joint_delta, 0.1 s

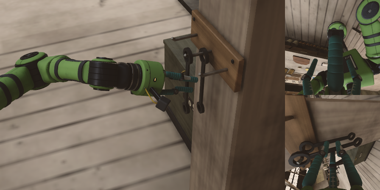R joints 77 -7 70 119 152 76 1, 461 -608 1294, 65 -66 -38, -58 -12 -80, 22. L joints 139 8 -90 78 137 -105 76, 349 -26 1429, 0 0 -100, 0 -100 0, 102. Torso joints 879. Camera -316 -883 1940, 68 36 -64, 43 -90 -4

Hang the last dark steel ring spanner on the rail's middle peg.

R496509506475509482506478 L500501500501500500501500
